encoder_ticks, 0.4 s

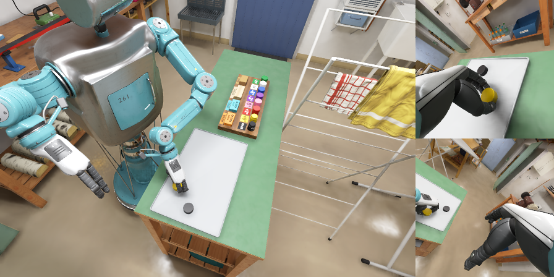R joints 110 89 -71 140 86 -87 51, 368 -330 308, 0 0 -100, 100 0 0, 96, tips 15 -12 123, 21 106 124, 4 106 125. L joints 74 -2 -95 88 30 -77 81, 453 -116 25, -1 0 -100, -96 28 1, 31, tips 15 -24 124, 23 -70 125, 6 -70 125. Torso joints 302. Base. Camera 745 -373 797, -34 53 -78, 81 58 4
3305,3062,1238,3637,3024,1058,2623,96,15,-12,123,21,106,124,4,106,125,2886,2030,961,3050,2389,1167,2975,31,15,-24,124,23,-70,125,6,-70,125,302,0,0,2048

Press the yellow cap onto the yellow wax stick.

3305,3061,1238,3638,3024,1058,2625,96,15,-12,123,21,106,124,4,106,125,2957,2103,1011,3171,2460,1103,2961,16,18,-52,115,22,-54,121,6,-56,120,302,0,0,2048
